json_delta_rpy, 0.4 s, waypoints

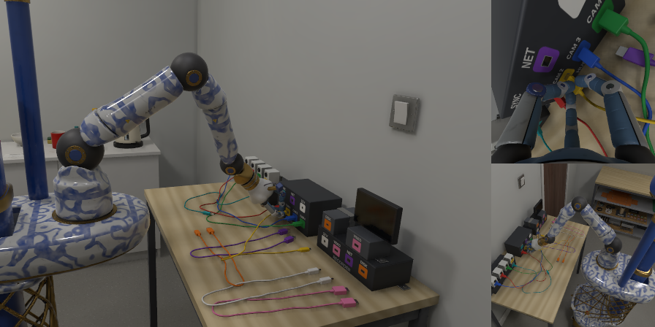R 661 24 42, 71 -1 -70, -70 0 -71, 6, tips 0 -5 141, 14 4 145, -14 3 144. Base. Camera 59 -1050 547, 38 88 -27, 92 -39 4

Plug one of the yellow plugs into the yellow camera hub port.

{"arm": {"position": {"x": 6.7, "y": 0.4, "z": 0.0}, "rotation": {"roll": 0.0, "pitch": -0.1, "yaw": 0.0}, "grip": 0.00, "thumb": {"thumb_x": 0.0, "thumb_y": -0.1, "thumb_z": 0.1}, "index": {"index_x": -17.0, "index_y": -1.9, "index_z": -8.1}, "middle": {"middle_x": 16.8, "middle_y": -2.7, "middle_z": -8.1}}, "base": {"forward": -0.1, "left": 0.0, "turn_left": 0.0}}
